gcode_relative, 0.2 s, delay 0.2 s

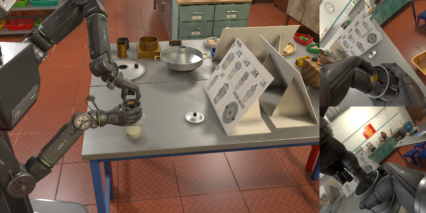R 480 132 141, 41 91 -12, 91 -41 0, 72, tips 13 -4 104, 17 81 105, 3 81 105, -10 81 102, -23 78 90. L 480 134 161, -1 1 -100, -87 -50 1, 15, tips 13 -25 104, 21 -52 106, 5 -52 105, -8 -33 50, -17 -33 45. Base. Camera 726 -898 836, -11 83 -55, 99 13 0

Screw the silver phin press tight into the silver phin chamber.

T1 G91 G1 X0.0 Y0.4 Z0.0 A0.0 B0.0 C0.0 S57.4
T2 G91 G1 X-0.9 Y1.5 Z0.8 A-0.2 B0.2 C-22.9 S0.4
